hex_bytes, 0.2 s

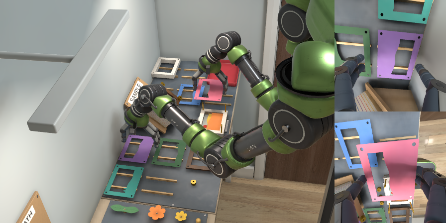R 92 1028 1378, -1 100 0, 97 1 -23, 104, tips 0 -61 146, 12 61 146, -12 60 147. L -187 1075 1143, 0 100 0, -97 0 23, 113, tips 0 66 146, 12 -64 147, -12 -64 147. Base. Camera 1128, -5 63 77, 100 8 0

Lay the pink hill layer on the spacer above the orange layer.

6E18967F68008008004B48008008008008008008008118058008008008008008001B6800800800800800800800800800800800800
